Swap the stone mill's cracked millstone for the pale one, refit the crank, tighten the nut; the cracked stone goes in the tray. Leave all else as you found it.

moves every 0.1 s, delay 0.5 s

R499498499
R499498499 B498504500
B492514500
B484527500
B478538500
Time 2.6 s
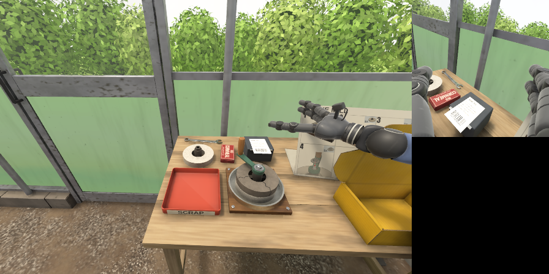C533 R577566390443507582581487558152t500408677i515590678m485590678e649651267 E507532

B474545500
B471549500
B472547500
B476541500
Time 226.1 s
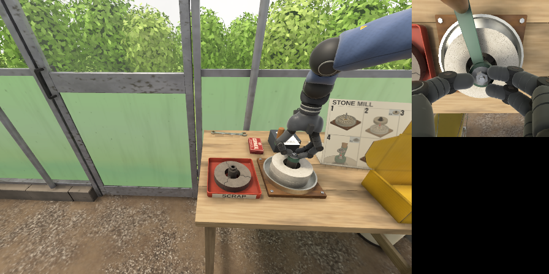C533 R583601375500600500600500499018t500479659i515519660m485519660e640469291 E507532

R498499500500518500500t500505500i500495500m500495500e509511504
R498499500500533500500
R499499500500524500500i500495500m500495500
R499498499500508500500t500504500i500495500m500495500
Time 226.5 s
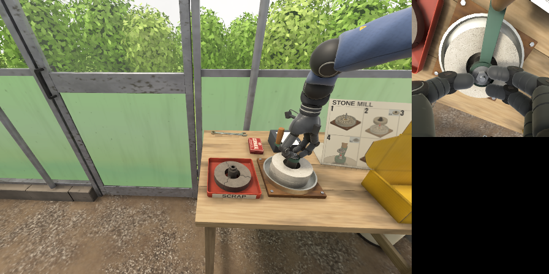C533 R583601374500600500593500537018t500479659i515519660m485519660e638467290 E507532

Rt500498500i500495500m500495500
Rt500498500i500495500m500495500
Ri500499500m500495500
Rt500503499i500498498m500499499
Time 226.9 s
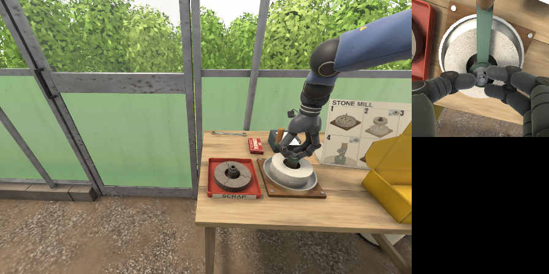C533 R583601375500600500599500513011t500483659i515516660m485516660e641470291 E507532

Rt500506497i500497497m500499498
R498499499500504499500t500507497i500495497m500498497
R499499499500521499500
R499499500501539500500t500504499i500495498m500499500
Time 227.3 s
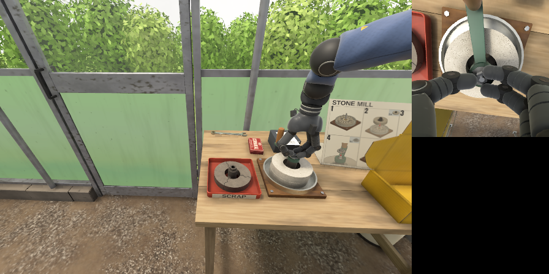C533 R583601375500600500600500505006t500483659i515512661m485510660e641471291 E507532

R500499500501547500500e509512502
R500499499500549500500t500505497i500496498m500497499
R500500499500550499500
R501500499500550499500t500505497e508512504
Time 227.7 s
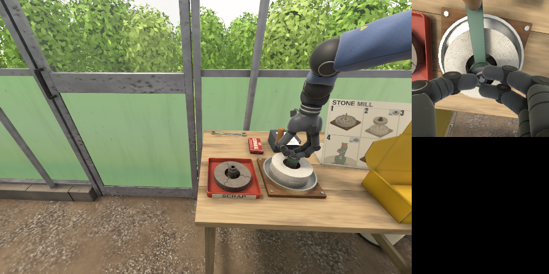C533 R583601375500600500600500503002t500485658i515512660m485508659e641471291 E507532

R501500498500550500500t500506497i500499500m500496499
R500500499500554500500e509513502
R500500498500552499500
R501500498500552499500
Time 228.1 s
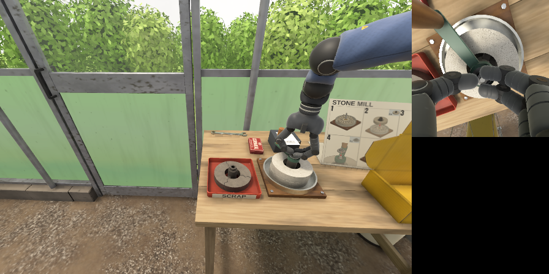C533 R583600375500600500582500442000t500486658i515508658m485508659e644475292 E507532

R502500497500551499500e509512502
R502500497500550499500
R501500496500550499500e507510502
R501500496500549500500t500506497i500500501m500498500e507510500
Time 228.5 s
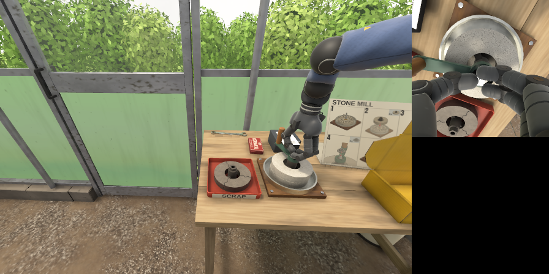C533 R583600376499600500523500403000t500486658i515504657m485512660e647479293 E507532

R500500496500549500500e508511501
R499500496501548499500e507512502
R498500496500548499500e506511502
R498500496500547500500e505510502
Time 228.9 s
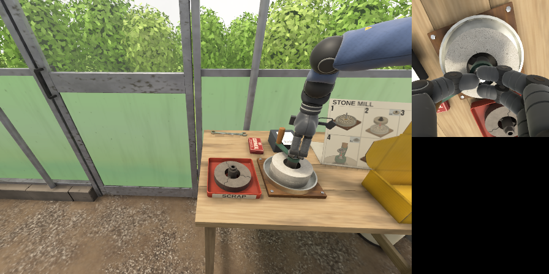C533 R583600375500600500458500409000t500487658i515504657m485506658e650483294 E507532

R498500496500547500500e506510502
R498500496500548500500t500506498i500503501m500495500e505510503
R497500497500547500500e504510503
R496500498500547500500i500501501m500498500
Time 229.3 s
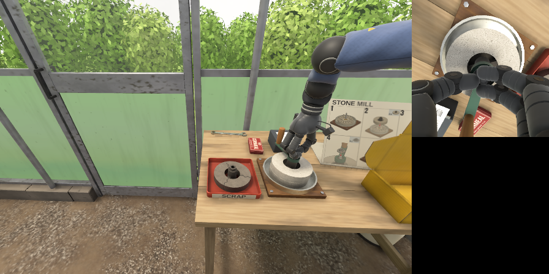C533 R584601375500600500405500469000t500487658i515504657m485505658e652487294 E507532

R496500499500548499500t500506497e503509504
R496500499500547499500e502507504
R496500500500547500500t500506497i500500501m500498500e503508503
R497500500500547500500t500505498i500501501m500499500e503509503
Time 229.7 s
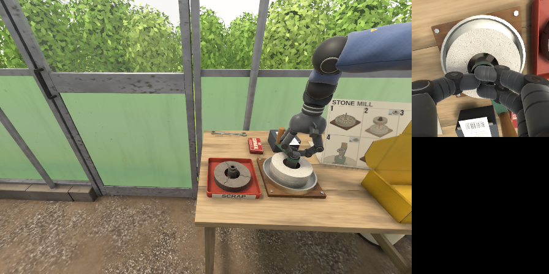C533 R584601374500600500408500539000t500488658i515502657m485504658e654490294 E507532

R497500501500547500500
R497500502501543500500t500506497i500501501m500499499e503508503
R498499502501526500500t500504498i500503502m500500501
R498499502500509500500t500503499i500504502m500501501
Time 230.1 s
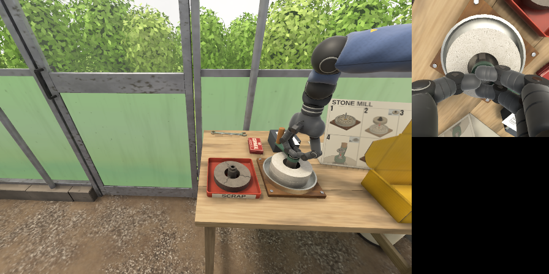C533 R584601374500600500447500585000t500489658i515502657m485503658e655492295 E507532

R499500502
hold
hold
R499499501500498500500t500503499i500503502m500502501e499498499
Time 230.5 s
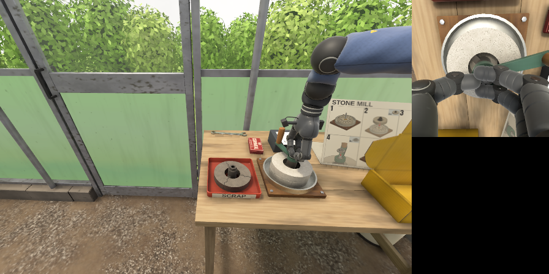C533 R583601373500600500521500598000t500489658i515500657m485503658e657495296 E507532

R500499501500495500500t500496500i500511503m500510502e495491498
R500498501500487500500t500488502i500514502m500514501e494486496
R500498501500479500500t500486501i500519502m500520502
R501498501500467500500t500488500i500520503m500519502e498494498
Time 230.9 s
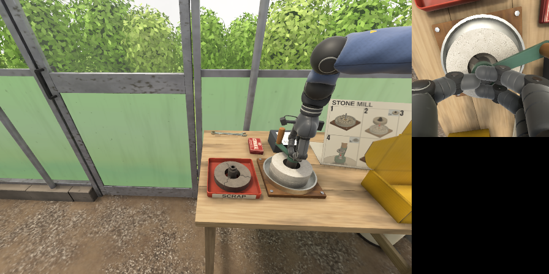C533 R583601374500600500529500596000t500489658i515502657m485503658e657496297 E507532

R501498501500457500500i500518502m500516502
R500498500500452500500i500508501m500506501e498494497
R499499499500452500500i500502500
R499498499500453500500m500499500e498494498
